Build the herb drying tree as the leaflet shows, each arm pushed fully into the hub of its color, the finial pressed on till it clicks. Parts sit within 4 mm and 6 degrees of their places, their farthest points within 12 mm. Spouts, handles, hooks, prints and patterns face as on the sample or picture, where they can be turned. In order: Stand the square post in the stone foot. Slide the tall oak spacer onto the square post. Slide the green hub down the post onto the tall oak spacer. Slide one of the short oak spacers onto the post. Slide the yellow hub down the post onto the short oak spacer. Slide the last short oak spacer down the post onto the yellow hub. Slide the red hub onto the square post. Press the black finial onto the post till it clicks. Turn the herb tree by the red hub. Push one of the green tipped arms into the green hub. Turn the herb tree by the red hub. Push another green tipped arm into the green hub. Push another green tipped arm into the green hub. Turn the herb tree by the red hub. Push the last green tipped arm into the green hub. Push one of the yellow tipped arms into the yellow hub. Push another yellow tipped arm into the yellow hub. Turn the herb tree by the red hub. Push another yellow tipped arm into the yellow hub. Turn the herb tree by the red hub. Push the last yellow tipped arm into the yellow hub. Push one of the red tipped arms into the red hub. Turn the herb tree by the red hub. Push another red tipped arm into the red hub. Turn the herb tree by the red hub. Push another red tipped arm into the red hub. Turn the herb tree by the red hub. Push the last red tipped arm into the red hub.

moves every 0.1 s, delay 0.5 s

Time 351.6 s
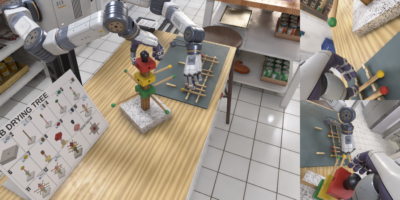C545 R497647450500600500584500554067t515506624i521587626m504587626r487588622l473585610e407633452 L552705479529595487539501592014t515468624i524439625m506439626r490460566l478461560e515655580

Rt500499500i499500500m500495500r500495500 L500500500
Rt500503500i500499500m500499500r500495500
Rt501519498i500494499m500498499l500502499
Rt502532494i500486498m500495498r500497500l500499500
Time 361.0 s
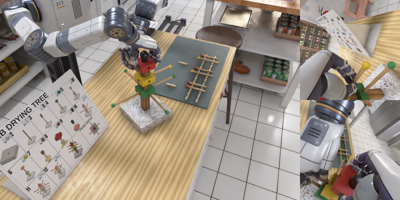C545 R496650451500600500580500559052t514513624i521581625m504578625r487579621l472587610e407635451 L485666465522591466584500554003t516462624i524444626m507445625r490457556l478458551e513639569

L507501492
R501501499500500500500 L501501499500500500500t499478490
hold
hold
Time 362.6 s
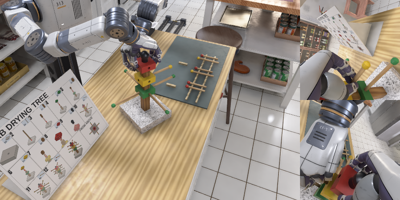C545 R496650451500600500580500559052t515513624i521582625m504579625r487579621l472587610e407635451 L487666464522591465585500553003t517462624i523444626m507445625r490457556l478458551e512640568

L501498501t499507500i500493500m500492500r500501504l500501501
L498494504t498505501i499495500m499493500l501502505
R500501500500501500500 L497487507i499498500m499496500r500503504l500502504
R500500501500503500500 L497484510m499500500r500501505l501502506
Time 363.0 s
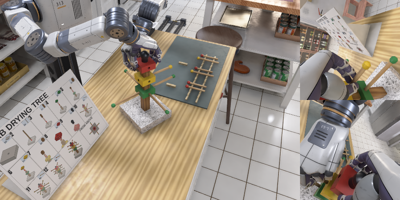C545 R496650451500600500580500560052t515513624i521582625m505579625r487579621l472587610e407635451 L487666464521591465586500551007t517464624i524442626m507443625r490457556l478458551e512640568

R500500501500508500500 L502486513501498500500r500501505
R500499502500513500500 L510492517501496501500t500497500i500503500m500503500r500500505l501500504
R500499502500519500500 L523503521501494501500t500493498i500503499m500502499r500500502
R501499502500522499500t507535491m499490498r500494499 L534514523501492501500t500498500m500502500r500500501e510507531
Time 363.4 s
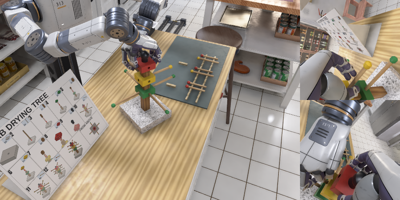C545 R496650451500600500580500559052t516513624i521582625m505579625r487579621l472587610e407635451 L487664465521591465586500551020t516470625i524436626m507435625r490459560l478460554e513639569

R502499501500524499500t511535491i498481497 L542522525501490501500i500501500l500500501e510508534
R503499500500526500500t515536491i498483497m498490498r500493499 L546525526501489501500
R503499500500527500500 L547527526501489501500t500501500
R502499500500526500500t518537491 L546527526501490501500
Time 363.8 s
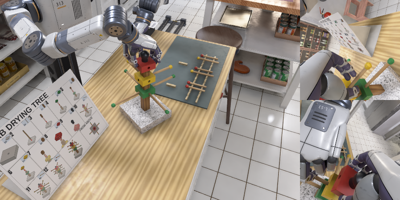C545 R496650452500600500588501547052t510513624i522581625m505579625r488582621l472587610e404636449 L490660471522592466583500555015t515468625i523438626m506438625r490460565l479461559e515638575

R502499501500526500500e494493497 L547526526501489501500
R502499501500525500500t512536491i499480497r500494500 L547526526501489501500
R502499500500525500500 L547527527501489501500
R502499499500525500500 L547527527501489501500
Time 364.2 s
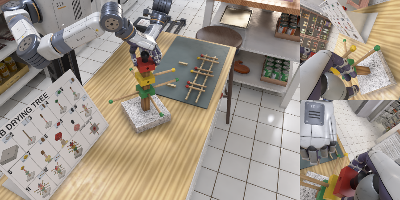C545 R497650452500600500599500517052t510512624i522580625m505579625r488582621l472587610e400637447 L508670482525592471575501566014t515468625i523439626m506438625r490460566l479461560e518643588

R502499499500526500500 L547526526501489500500e499507522
R502499500500525500500 L547526525501489500500e499504518
R502499500500525500500t507536491r500494499 L547526526501489501500
R502499500500525500500 L547526526501489501500
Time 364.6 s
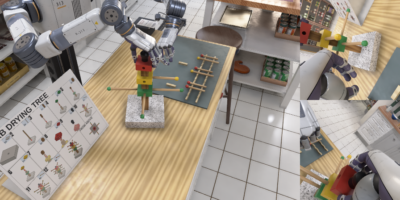C545 R497650452500600500599500485053t517513624i521581625m504579625r488580621l472587610e399635446 L527680492527593476564501577014t515468625i523439626m506438625r490460566l479461560e519648599

R502499499500525500500 L546526525500490501500
R502499499499525500500 L544527524500490500500
R501499499499526500500 L537525521501491500500
R501499498500526500500 L529522516501493500500
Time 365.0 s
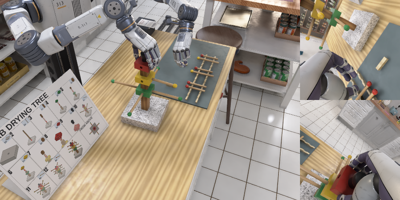C545 R498650451500600500589500454053t517513624i521581625m504579625r488579622l472587610e401633448 L546691502529594482552501585014t515468625i523439626m506438625r490460566l479461560e519650606

R501499498500526500500e516490513 L518517509500496500500
R501499498500525500500 L509512505500498500500
R501499499499522500500 L503506502
R500499499500517500500
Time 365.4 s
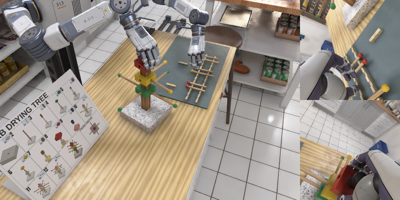C545 R499650451500600500569500428053t516513624i521581625m504579625r487579621l472587610e405630451 L563701512530594486540501592014t515468625i523439626m506438625r490460566l479461560e518655609

R500499500500508500500 L499500499
R499499500500499500500
R499499501499492500500
R499499501500489500500t504529494i499483498m499493499r500496500
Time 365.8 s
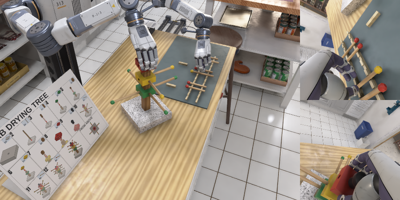C545 R499650450500600500543500410053t516513624i521581625m504579625r487579621l472587610e411628456 L568707515530595488536500593014t515468625i523439626m506438625r490460566l479461560e518657608

R500499502500490500500t500511499i500493500m500498500r500499500
R500499502500493500500t497499500i501500500m500502500r500502500l500501500
R500500501500496500500t497497500i501502500m501504500r500505500l500503499
Rt498495500i500504500m500506500r500506500l500505499
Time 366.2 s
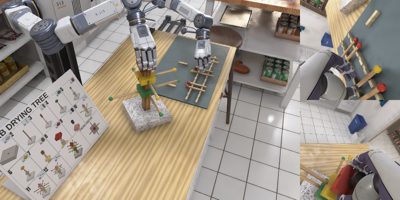C545 R499650450500600500541500409052t519513624i521582625m504578625r487578621l472587610e411628456 L568707515530594488536500593014t515468625i523439626m506438625r490460566l479461560e518657608

Rt498487499i500513499m500513499r500513500l500508497
R500500500t498490500i500511500m500510500r500510500
Rt498495500i500504500m500506500l500503499
Rt499501500i500497500m500501500l500498501
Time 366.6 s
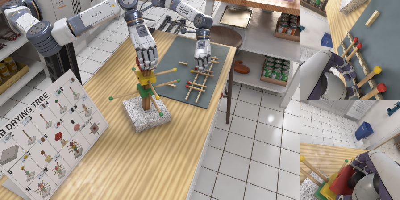C545 R499649451500600500551500414057t518510624i521584626m504580626r487580621l472588610e409628454 L568707515531594488536500593014t515468625i523439626m506438625r490460566l479461560e518657608

hold
Rt500502500 L500499501
L499499501
hold
